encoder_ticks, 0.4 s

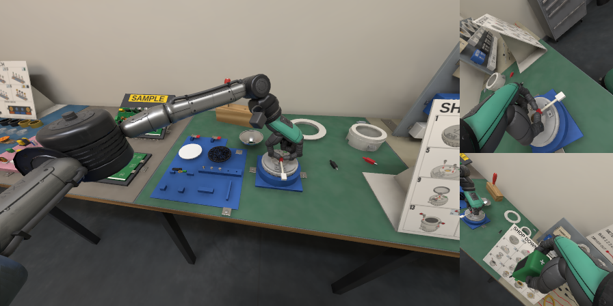R joints 146 82 -74 86 97 -110 -1, 405 -477 1195, 0 2 -100, 98 18 0, 37, tips 15 18 125, 24 70 126, 6 70 126, -10 43 56, -22 42 51. L joints 100 18 -83 72 105 -67 -40, 568 -56 861, 0 6 -100, 1 100 6, 0, tips 18 -35 107, 19 -55 108, 7 -45 63, -10 -42 56, -22 -41 51. Torso joints 153. Base. Head 11 27. Camera 199 16 1199, 74 16 -66, 18 -98 -5
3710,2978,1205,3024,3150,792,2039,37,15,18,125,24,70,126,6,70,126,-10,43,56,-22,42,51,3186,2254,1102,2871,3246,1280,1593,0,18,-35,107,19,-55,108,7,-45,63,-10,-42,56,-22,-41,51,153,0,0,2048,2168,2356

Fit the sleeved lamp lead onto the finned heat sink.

3711,2976,1205,3023,3150,791,2039,22,15,36,122,23,63,124,5,62,123,-10,44,56,-21,41,51,3168,2250,1111,2854,3260,1274,1547,0,18,-42,103,20,-48,104,6,-45,64,-10,-42,57,-21,-41,51,153,0,0,2048,2167,2357
